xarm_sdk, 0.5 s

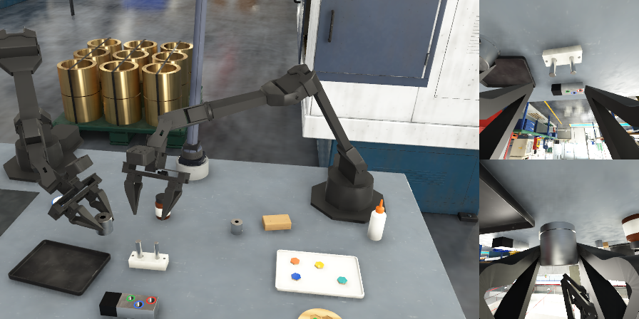R 379 -109 68, 17 81 -56, -98 21 2, 39. L 399 9 124, 53 -6 -84, 14 99 2, 66. Camera 1200 336 724, -87 -14 -48, -17 98 3
right.set_servo_cartesian([379.2, -109.3, 67.5, 177.8, 55.6, -104.2])
right.set_gripper_position(502)
left.set_servo_cartesian([398.6, 9.3, 124.4, 178.6, 32.4, 171.3])
left.set_gripper_position(847)

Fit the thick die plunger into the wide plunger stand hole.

right.set_servo_cartesian([467.3, -139.0, 63.5, 177.9, 56.7, -110.8])
right.set_gripper_position(373)
left.set_servo_cartesian([386.8, 26.1, 139.6, 179.4, 26.0, 170.0])
